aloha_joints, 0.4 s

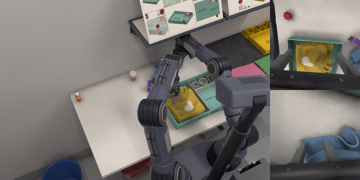R joints -6 59 -12 42 -10 80 -18, 656 -229 30, 0 0 -100, -34 94 0, 43. L joints -40 26 0 86 -16 81 -46, 401 2 181, 0 0 -100, 100 -1 0, 110. Torso joints 406. Base. Camera -292 483 1274, 57 -25 -79, -43 -90 -2
[-0.695, 0.458, -0.004, 1.506, -0.274, 1.407, -0.811, 1.00, -0.097, 1.027, -0.205, 0.734, -0.179, 1.391, -0.322, 0.39, 0.406, 0.000, 0.000, 0.000]

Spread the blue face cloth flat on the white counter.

[-0.695, 0.458, -0.004, 1.506, -0.274, 1.406, -0.811, 1.00, -0.090, 1.036, -0.205, 0.759, -0.180, 1.355, -0.320, 0.39, 0.406, 0.000, 0.000, 0.000]
